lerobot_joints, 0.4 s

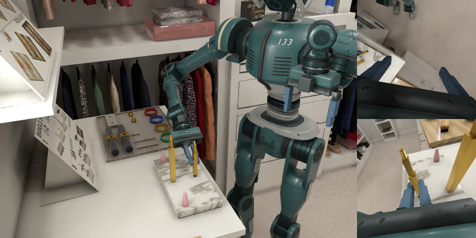R joints 40 48 -70 108 79 -25 151, 438 -42 89, 32 80 -51, 93 -36 0, 12. L joints 116 71 -90 131 -67 103 -118, 308 267 335, 0 0 -100, 0 100 0, 110. Torso joints 509. Base. Camera 1034 617 710, -56 -69 -46, -77 64 -4
{"right_j1.pos": 40.2, "right_j2.pos": 48.2, "right_j3.pos": -70.3, "right_j4.pos": 108.2, "right_j5.pos": 78.5, "right_j6.pos": -24.6, "right_j7.pos": 151.1, "right_grip.pos": 11, "left_j1.pos": 116.5, "left_j2.pos": 71.0, "left_j3.pos": -89.8, "left_j4.pos": 130.6, "left_j5.pos": -66.6, "left_j6.pos": 103.1, "left_j7.pos": -117.5, "left_grip.pos": 100, "t1.pos": 508.6, "forward.pos": 0.0, "left.pos": 0.0, "turn_left.pos": 0.0}

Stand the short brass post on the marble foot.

{"right_j1.pos": 39.5, "right_j2.pos": 47.7, "right_j3.pos": -70.6, "right_j4.pos": 106.9, "right_j5.pos": 79.4, "right_j6.pos": -23.9, "right_j7.pos": 149.2, "right_grip.pos": 0, "left_j1.pos": 116.5, "left_j2.pos": 71.0, "left_j3.pos": -89.8, "left_j4.pos": 130.6, "left_j5.pos": -66.6, "left_j6.pos": 103.2, "left_j7.pos": -117.5, "left_grip.pos": 100, "t1.pos": 508.6, "forward.pos": 0.0, "left.pos": 0.0, "turn_left.pos": 0.0}
